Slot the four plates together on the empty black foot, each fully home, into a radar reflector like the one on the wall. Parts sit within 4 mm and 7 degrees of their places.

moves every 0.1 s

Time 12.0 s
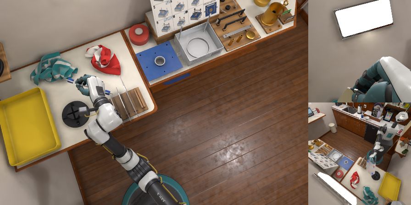C573 R421689324417550525511470595000t516540624i521553625m505551625r488548620l474550608e486732240

R453517486495470502500i500487494m500495497r500498499l499500500
R456518487495471501500t503527486i499481491
R458520489496473501500t501525487i498478490
R461521490497475501500i499480491r500498499
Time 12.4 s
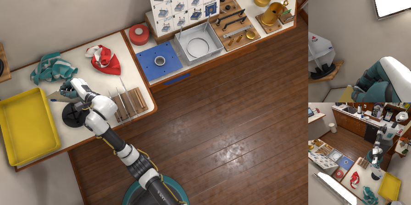C573 R403697318413549490475475593000t517542623i520554625m504552624r488549620l473551609e487728244

R465521492498479500500i501482492
R472518494500484500500
R478516496501489500500
R484513497502493499500t501525488
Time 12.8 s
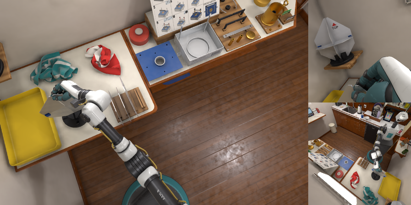C573 R393705315417549472456475586000t517542623i519554625m504552625r488548620l473551609e485723247

R489509498501496499500
R494505498501498499500
R498502499
hold
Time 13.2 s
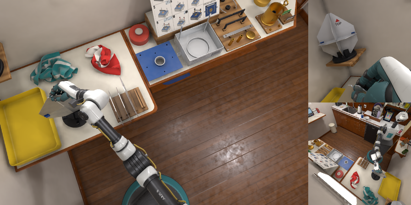C573 R390708315419550471453474585000t517542623i519554625m504552625r488548620l473551609e484720247

Rt500525488m500495498r501497499
R501497498
hold
R501499497500501500500
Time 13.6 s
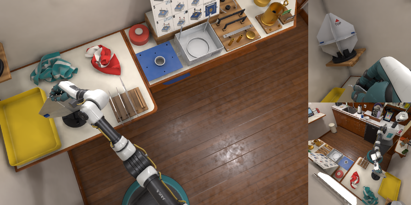C573 R390707315419550471453474585000t517542623i519554625m504551625r488548620l473551609e484720247

R501500496501502501500
R501502494502504501500
R501501493502504501500
R500501494502504501500t499525488r501496498
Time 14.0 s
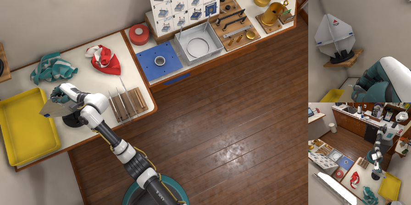C573 R391709314417550476458472586000t516542623i519554625m504551625r488548620l473551609e484724245

R500500495502503501500
R500502496
R501502498500501500500
R501503499
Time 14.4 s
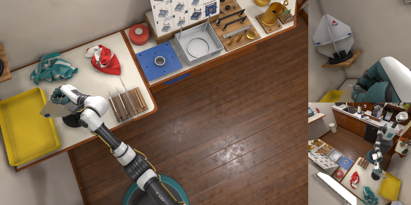C573 R391710314416550478460471587000t516542623i519554625m504551625r488547620l473551609e484727243

R501504498
R500504498
R500497498t498525488i501481492
hold
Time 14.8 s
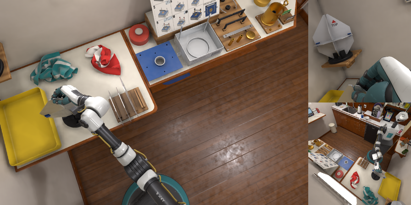C573 R391711313416550478460471587000t516542623i517554625m504551625r489547620l473551609e484727243

hold
Rt498524488i502480491m500496499
hold
hold
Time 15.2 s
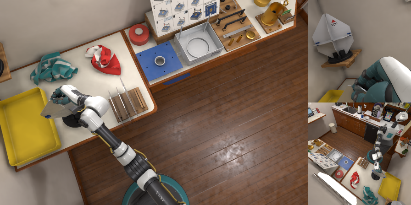C573 R391711314416550478460471587000t516541624i523554626m504551625r488548620l473551609e484727243

R500494498i498483493
R500491498
Rt497526487i495485493r500495497
Rt498527487i492488495m501497498l501500500
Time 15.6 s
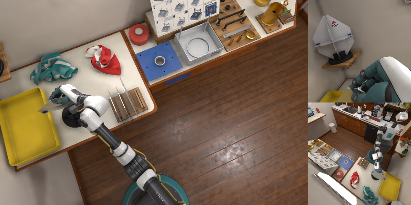C573 R391709314416550478460471587000t514540624i525552625m504551626r487550621l473551609e484726243

Rt499528487r501492496
Ri496486494
Rt502526488i498482492m500496498r502494497l499500500
R500497498t502525488i499480491
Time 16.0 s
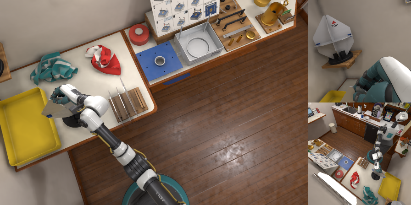C573 R391709313416550478460471587000t513541623i519555626m504551625r488547620l473551609e484726243

hold
Rr501496498
R500497497
Rt502526488i498483492
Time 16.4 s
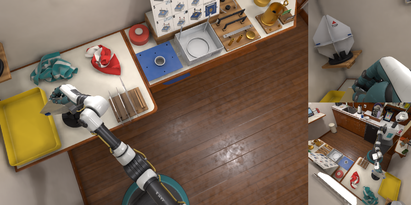C573 R391709313416550478460471587000t514540624i522553626m504551625r489548620l473551609e484726243

R500497498
hold
Rt502528487i492488494m500497498r501492495l501499500
hold
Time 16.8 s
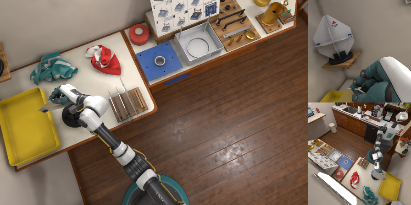C573 R390709313416550478460471587000t514540624i523553626m504551625r489549620l473551609e484726243

R501497498500501500500t503528487i494486494
R501496498499502500500i499482492m500497499r500496497
R500496499497502499500t505526488i500480491r500499499l499500500
R499497499496503499500
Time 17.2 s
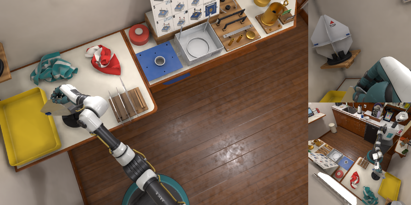C573 R391709314416550479462474589000t514541624i518554626m504551625r489547619l473550609e483726243

R499498500496504499500
R499498499496504499500
R500497499496503499500
R500496499496503499500
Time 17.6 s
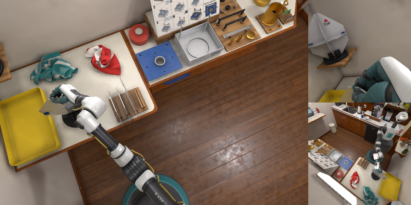C573 R390709314416550480465479591000t515541624i521554626m504552626r489549620l473550609e482725242

R500497499497502499500
R500497499
hold
hold
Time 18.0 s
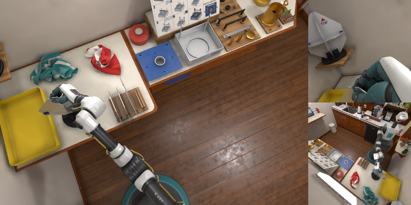C573 R390709314416550480467481593000t515541624i521554626m504552626r489549620l473550609e482725242

hold
hold
R501498498500499500500
R501499498500498500500
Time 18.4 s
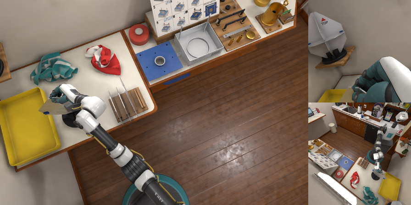C573 R390709314416550480467481592000t515541624i521553626m504552626r489549620l473550609e482725242

R501499498501496501500
R501498497501495501500
R501498497501495501500
R500498497501496500500
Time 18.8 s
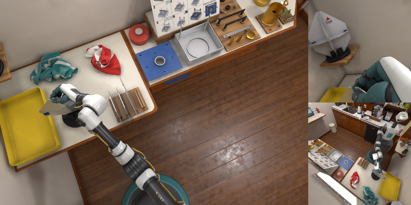C573 R390709314417549475461480590000t515541624i521553626m504552626r489549620l473550609e483724244

R500500498
R500500498
R501502498
R501502498
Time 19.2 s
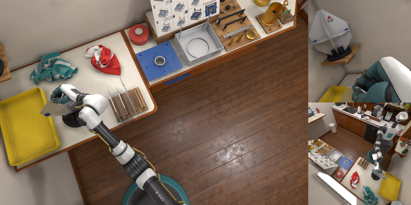C573 R390710314417550474460480589000t515541624i521553626m504552626r489549620l473550609e483724244

R500503498
R500504499
R500504498
R501504498
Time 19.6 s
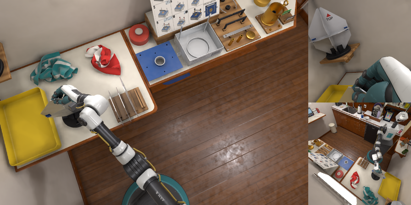C573 R390713314417550474460480589000t515541624i521554626m504552626r489549620l473550609e484725244

R501503498
R500504498
R500504498t504525488i498483492m501496498r500495497
R500504498
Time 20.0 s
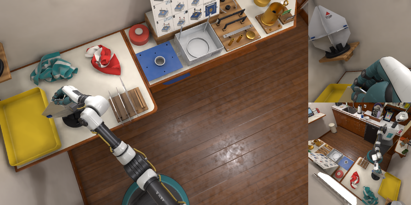C573 R390716314417550474460480589000t518540624i527553626m504551625r488548619l473550609e484726243

R500503498
R500503498
R500504498
R501504498
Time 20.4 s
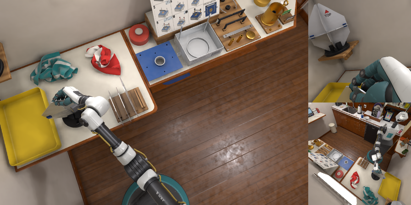C573 R390718314417550474460480589000t519540624i528552625m504550625r488548619l473550609e485727243

hold
Rt499527487i491483491m500498499
hold
hold
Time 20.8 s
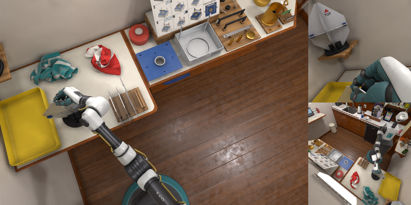C573 R390718314417550474460480589000t518540624i525553625m504551625r488548619l473550609e485728243

R500498499
R500500499
R500501499t500526488i494481491
hold
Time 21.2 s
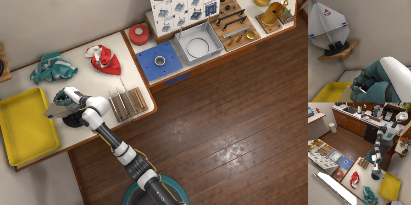C573 R390719314417550474460480589000t518541624i524553626m504551625r488548619l473550609e485728243

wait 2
R500500499t499513495i497490496m500498499r501498499
R500500499499500500500t500499500i501500500m500499500r500499500
R500500499499500501500t500498500i501502500m500502500r500502500l500502500
Rt500496500i501504500m500504500r500504500l500505500
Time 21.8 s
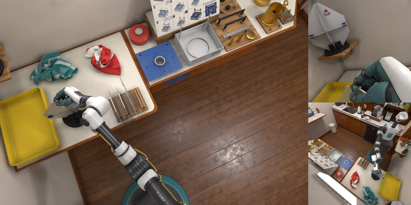C573 R390719314417549473460480589001t518538624i525555626m504552625r488549619l473552609e485728243

R500500499499500502500t499491500i501508499m500513500r500507500l499512501
R502497499t498491500i499509500m500511500r499512502l499509500
R507493501500500499500t498495500i497506500m500507500r499510502l500507500
R514488503502500497500t498499500i497502500r500507502l501505500
